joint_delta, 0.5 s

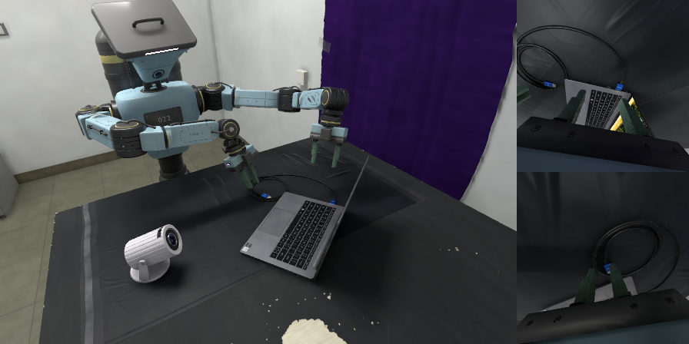R joints 95 -12 -96 76 78 -71 -110, 431 201 57, 31 23 -92, -40 91 9, 25. L joints 81 57 -61 68 92 -94 135, 546 421 128, 19 -29 -94, 83 56 0, 60. Torso joints 106. Camera 1222 -148 634, -77 37 -53, 46 89 -6

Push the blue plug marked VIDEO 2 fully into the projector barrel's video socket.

R495479499470505500462500
